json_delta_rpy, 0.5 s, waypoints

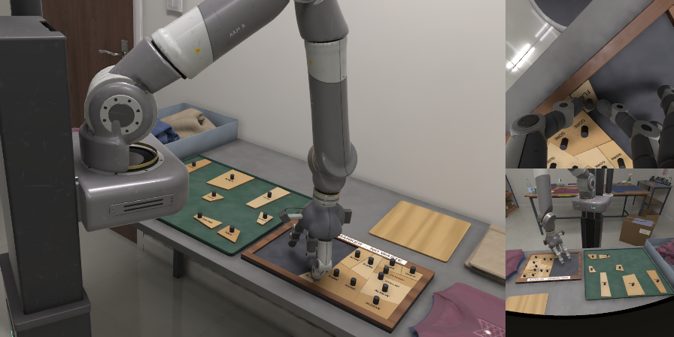R 481 -90 39, 0 2 -100, 38 93 2, 20, tips 0 -22 175, 30 105 171, 0 21 178, -30 105 171. Base. Camera -195 -849 713, 49 77 -40, 86 -51 8

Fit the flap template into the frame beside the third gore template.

{"arm": {"position": {"x": -0.1, "y": 0.1, "z": 11.7}, "rotation": {"roll": 0.0, "pitch": -0.3, "yaw": -0.6}, "grip": 0.16, "thumb": {"thumb_x": 0.0, "thumb_y": -3.0, "thumb_z": 0.6}, "index": {"index_x": 0.0, "index_y": 19.1, "index_z": -13.9}, "middle": {"middle_x": 0.0, "middle_y": 1.2, "middle_z": 0.5}, "ring": {"ring_x": 0.0, "ring_y": 19.3, "ring_z": -13.8}}}
